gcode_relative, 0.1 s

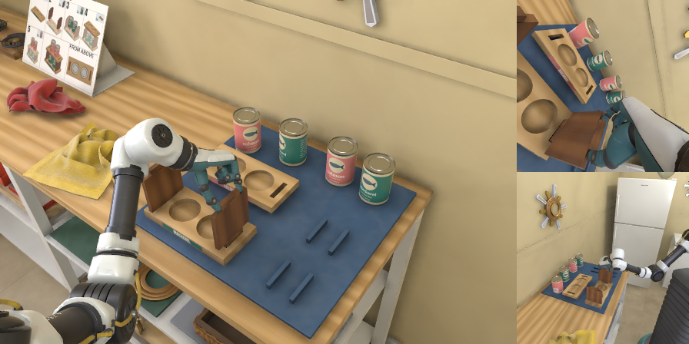R 537 -355 172, -27 -39 -88, 82 -57 -1, 38, tips 15 9 125, 15 79 125, 6 45 63, -10 43 56, -22 41 51. Base. Camera -175 -478 894, 74 6 -68, 5 -100 -3

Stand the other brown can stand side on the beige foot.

G91 G1 X0.2 Y-0.3 Z-1.3 A0.0 B0.0 C0.0 S22.7
